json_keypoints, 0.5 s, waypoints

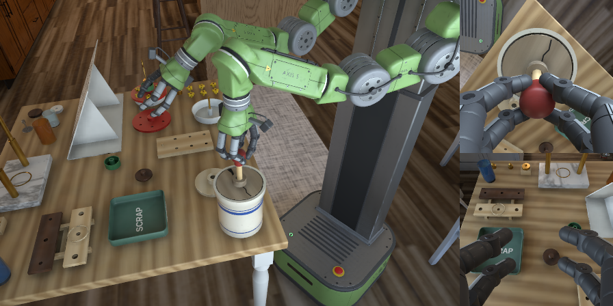R 588 -339 312, 65 -34 -68, -46 -89 0, 47, tips 18 -31 146, 18 31 147, -18 31 146, -18 -31 147. L 519 -50 258, 0 0 -100, 99 17 0, 6, tips 21 10 144, 18 -12 144, -18 -12 144, -18 13 144. Base. Camera 953 433 831, -49 -58 -66, -74 67 -4
{"right": {"points": [509.5, -298.3, 392.8, 603.4, -309.2, 311.6, 572.8, -368.4, 311.6], "thumb": [18.4, -31.3, 146.3], "index": [18.4, 31.3, 146.8], "middle": [-18.4, 31.4, 146.5], "ring": [-18.4, -31.3, 146.8]}, "left": {"points": [518.8, -50.4, 377.8, 531.2, -47.7, 257.8, 505.9, -52.0, 257.8], "thumb": [20.7, 9.6, 144.2], "index": [18.4, -12.0, 144.2], "middle": [-18.4, -11.6, 144.4], "ring": [-18.4, 13.0, 144.5]}, "base": [0.0, 0.0, 0.000]}

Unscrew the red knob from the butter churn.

{"right": {"points": [509.7, -298.1, 392.1, 603.5, -308.8, 310.9, 572.5, -368.1, 310.4], "thumb": [18.4, -31.8, 146.5], "index": [18.4, 32.4, 146.8], "middle": [-18.4, 31.4, 146.7], "ring": [-18.4, -32.4, 146.8]}, "left": {"points": [518.7, -49.7, 377.8, 524.6, -57.8, 257.8, 512.5, -41.9, 257.8], "thumb": [18.6, -3.4, 137.5], "index": [18.4, 9.4, 133.3], "middle": [-18.4, 8.8, 134.3], "ring": [-18.4, -9.3, 133.5]}, "base": [-0.4, 0.0, 0.000]}
